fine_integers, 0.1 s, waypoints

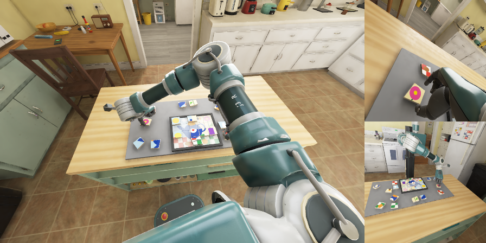R 561 26 52, -1 -1 -100, 88 -48 0, 34, tips 15 13 124, 15 80 125, 7 44 74, -10 40 66, -21 39 59. Base. Camera 123 -26 578, 55 -19 -81, -33 -94 0
56131,2618,5168,26980,16059,-167,3362,1496,1339,12443,1496,8034,12533,656,4369,7435,-959,4005,6615,-2104,3891,5940,0,0,0

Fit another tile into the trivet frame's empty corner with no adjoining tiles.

56750,3170,4710,26610,16622,16,3342,1509,1255,12445,1498,8012,12534,657,4373,7465,-968,3990,6599,-2080,3884,5945,43,-6,-6
